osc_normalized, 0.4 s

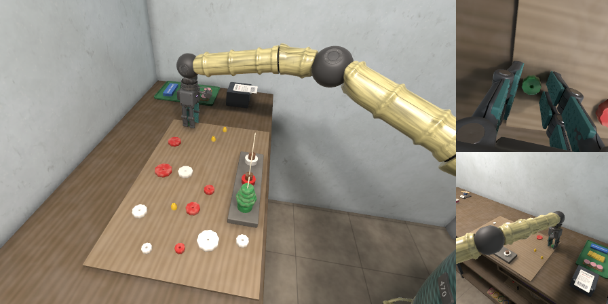R 1013 -380 35, 0 0 -100, -15 99 0, 34. Camera 519 374 607, 30 -71 -64, -90 -43 5

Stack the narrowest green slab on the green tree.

[-0.002, -0.001, -0.029, 0.000, 0.000, 0.000, 0.38]
